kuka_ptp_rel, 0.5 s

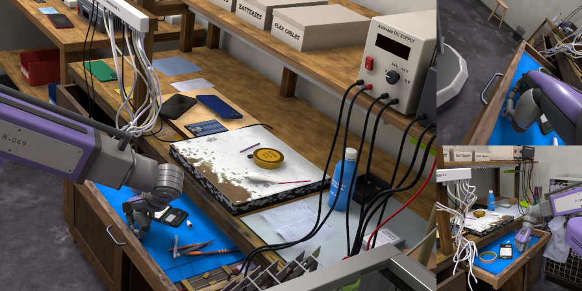R joints -25 66 58 32 -80 -116, 409 271 -2, 1 -6 -100, -67 74 -6, 0, tips 18 41 103, 20 52 102, 6 33 79, -8 29 71, -17 31 64. Torso joints 588. Camera 773 -900 934, -14 87 -48, 97 21 10

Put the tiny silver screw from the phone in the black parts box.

PTP_REL {A1 -0.03, A2 1.31, A3 -4.3, A4 -0.11, A5 -1.09, A6 0.73}
